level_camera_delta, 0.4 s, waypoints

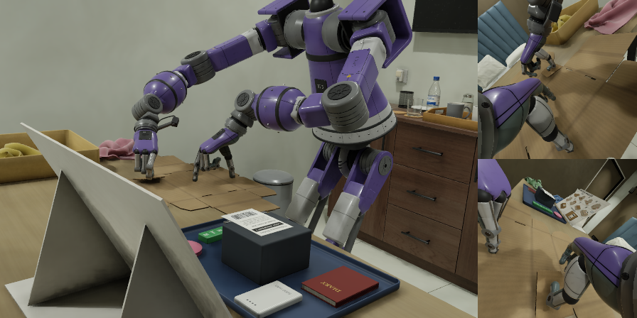R -224 404 1300, 2 98 -17, 11 -17 -98, 26, tips 17 18 106, 16 75 108, 6 44 74, -10 40 66. L -53 399 1352, 6 100 1, 96 -6 27, 62, tips 15 5 124, 15 -101 125, 6 -44 74, -10 -40 66. Base. Camera 417, 1 25 97, 100 -4 0

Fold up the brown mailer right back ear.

R480446525500498500501t500500500i500500499m501500500r500500501 L501492499501500497490t500492500i500510500m500500500r500500500 B500500500
